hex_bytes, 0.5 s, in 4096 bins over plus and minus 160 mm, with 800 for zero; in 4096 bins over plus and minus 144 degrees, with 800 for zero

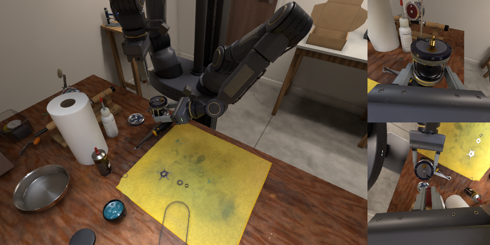R -129 350 598, 7 100 -2, -6 -2 -100, 11. L -89 521 606, -91 34 25, 27 0 96, 69. Base. Camera 594, 0 69 73, 100 0 0

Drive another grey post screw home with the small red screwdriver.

7E27DA8087FA80046CFFF80080080080080080075D800800800
